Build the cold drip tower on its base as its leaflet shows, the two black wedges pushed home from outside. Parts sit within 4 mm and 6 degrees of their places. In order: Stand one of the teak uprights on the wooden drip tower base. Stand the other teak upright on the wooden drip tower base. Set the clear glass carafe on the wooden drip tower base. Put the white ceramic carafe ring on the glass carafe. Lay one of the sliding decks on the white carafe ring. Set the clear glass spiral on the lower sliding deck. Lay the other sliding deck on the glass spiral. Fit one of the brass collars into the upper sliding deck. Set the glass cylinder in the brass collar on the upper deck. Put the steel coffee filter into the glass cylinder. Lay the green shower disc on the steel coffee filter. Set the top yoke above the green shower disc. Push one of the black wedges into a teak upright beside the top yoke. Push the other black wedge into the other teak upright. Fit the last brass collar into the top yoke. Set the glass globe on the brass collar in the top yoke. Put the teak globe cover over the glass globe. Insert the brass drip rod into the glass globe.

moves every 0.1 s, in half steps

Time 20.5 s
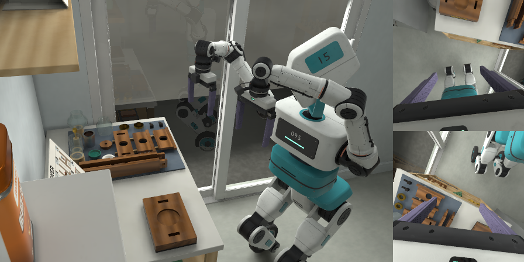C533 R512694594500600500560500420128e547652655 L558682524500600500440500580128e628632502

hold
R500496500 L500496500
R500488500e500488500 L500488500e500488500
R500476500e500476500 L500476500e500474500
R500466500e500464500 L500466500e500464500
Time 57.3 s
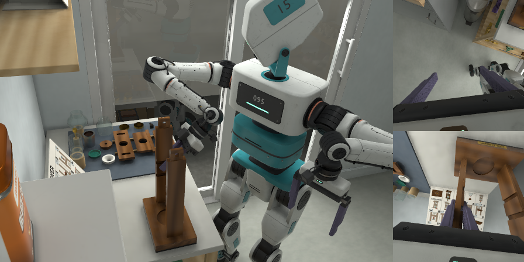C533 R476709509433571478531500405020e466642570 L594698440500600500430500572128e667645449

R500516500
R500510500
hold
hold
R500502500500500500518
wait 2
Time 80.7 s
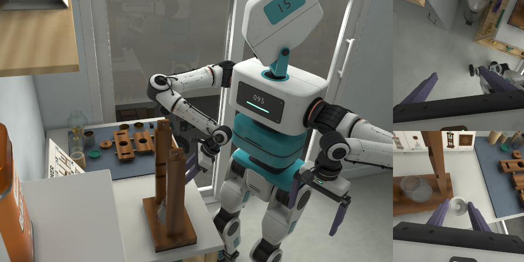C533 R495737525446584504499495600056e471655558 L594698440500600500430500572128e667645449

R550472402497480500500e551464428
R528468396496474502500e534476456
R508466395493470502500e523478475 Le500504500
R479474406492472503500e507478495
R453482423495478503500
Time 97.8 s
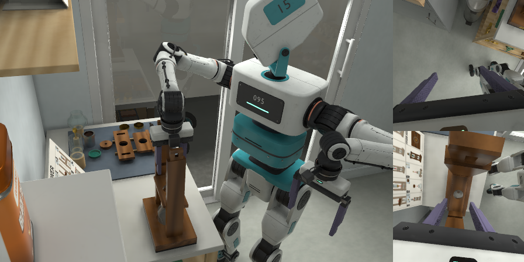C533 R486693487498600505595500531066e479623558 L594698440500600500430500572128e667645449

R498414511e516458515
R495414514499498501500e512462516
R491414522499498501500e508466524
R490414529499496504500e507464528
R489416536497494506500e506464538
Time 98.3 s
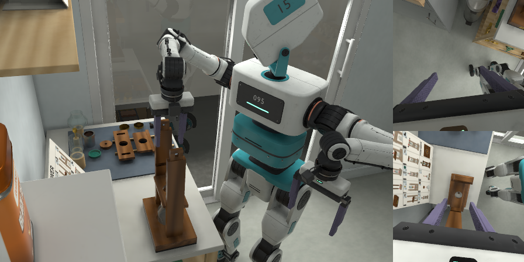C533 R484669493495600503594503533066e482612565 L594698440500600500430500572128e667645449

R487420547496492507500e501464549
R481432563494488510500e493470568
R476446575494486513500e485476586
R468470587495482514500e477492598
R458492592497480516500e475506603
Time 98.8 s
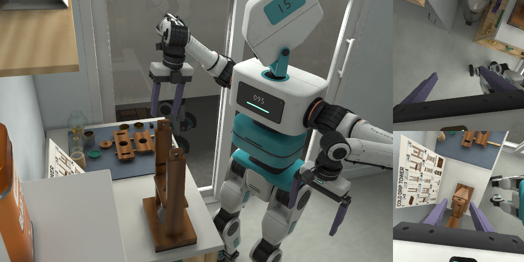C533 R478655513484599495587517546066e479605586 L594698440500600500430500572128e667645449

R445516585499480516500e474522595
R433532575504480514500e475532579
R427544564508480512500e477538562
R424550555511480512500e479540551
R422556546513480509500e481540539
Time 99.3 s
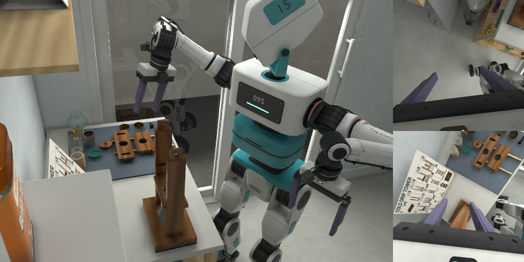C533 R459665532472596495574524563066e472614607 L594698440500600500430500572128e667646449

R422560540513482509500e485536529
R420562539515484510500
R420562536515484510500
R418562534513482509500
R420562533513482509500
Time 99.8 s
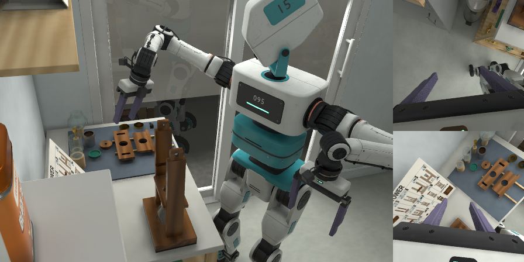C533 R436683542465594503560520577066e468625614 L594698440500600500430500572128e667646449

R420562536515484510500e492526515
R420560533513484512500e494526516
R420560533512482511500e494528513
R420562533513482509500e495526512
R420562533513482509500e493526505
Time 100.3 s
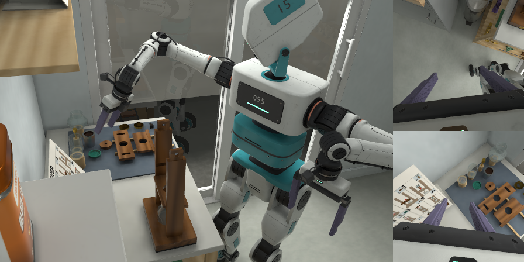C533 R414700551456589509545513588066e466632617 L594698440500600500430500572128e667646449

R420562533512482511500e492534506
R420560533512484511500e490542502
R420560533512484511500e491536498
R418560532512482511500
R420560530512482511500e493534493
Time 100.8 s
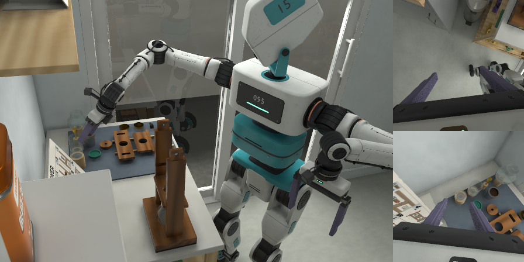C533 R392717561447584512528504596066e464642617 L594698440500600500430500572128e667645449

R428564527510486509500e491540486
R439564523509488508500
R462554512505492507500
R485540502500496503500
R496520499
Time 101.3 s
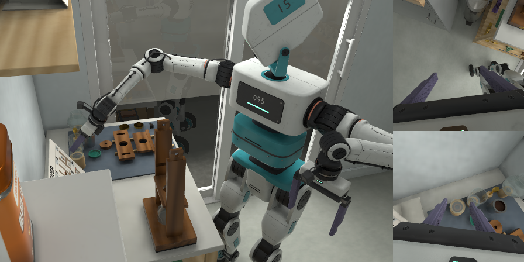C533 R381732565443581512521500598066e462650613 L594698440500600500430500572128e667645449

R499506499
hold
hold
R499512499
R496528502
